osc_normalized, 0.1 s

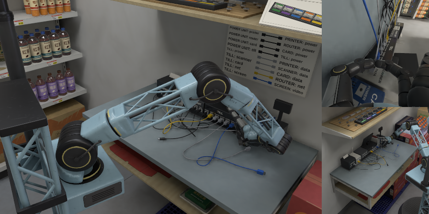R 849 -14 58, 13 93 -35, -8 36 93, 0, tips 0 -14 157, 30 126 155, 0 8 160, -30 127 155. Base. Camera -126 -818 851, 47 73 -49, 85 -53 2

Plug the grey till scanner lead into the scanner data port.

[-0.001, -0.004, -0.001, -0.038, 0.006, 0.026, 1.00, 0.000, 0.000, 0.000, 0.000, 0.000, 0.000, 0.000, 0.000, 0.000, 0.000, 0.000, 0.000, 0.000, 0.000, 0.000]
